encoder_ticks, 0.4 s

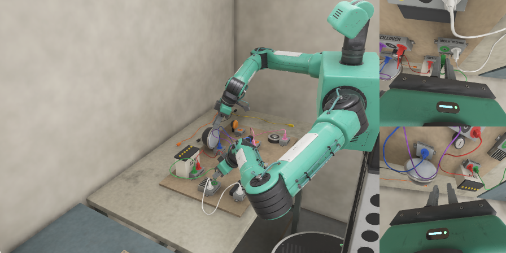R joints 87 29 -94 113 -119 77 -108, 580 -34 1041, 43 12 -90, -27 96 0, 22. L joints 67 61 -95 130 29 -58 65, 512 203 935, 57 -23 -79, 37 93 0, 11. Torso joints 712. Base. Camera 218 1276 1740, 31 -83 -46, -94 -32 -6
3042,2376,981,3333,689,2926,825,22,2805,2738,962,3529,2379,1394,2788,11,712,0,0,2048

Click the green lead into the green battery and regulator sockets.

3042,2376,981,3331,689,2926,824,22,2781,2726,959,3500,2354,1414,2791,0,712,0,0,2048
